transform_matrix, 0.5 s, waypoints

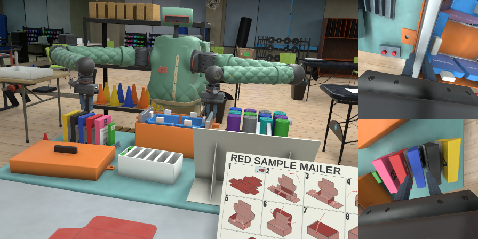R 795 -178 193, 0 0 -100, 2 -100 0, 36. L 577 404 178, 0 0 -100, 13 -99 0, 19. Camera 2077 763 586, -91 -32 -27, -34 94 5
right matrix: 1.000 0.023 0.002 0.795 0.023 -1.000 0.003 -0.178 0.002 -0.003 -1.000 0.193; gripper: 0.036
left matrix: 0.992 0.130 -0.002 0.577 0.130 -0.992 0.004 0.404 -0.002 -0.005 -1.000 0.178; gripper: 0.019

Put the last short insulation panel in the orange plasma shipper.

right matrix: 1.000 0.022 0.004 0.794 0.022 -1.000 0.002 -0.178 0.004 -0.002 -1.000 0.194
left matrix: 0.992 0.129 -0.002 0.577 0.129 -0.992 0.006 0.404 -0.001 -0.006 -1.000 0.176; gripper: 0.000
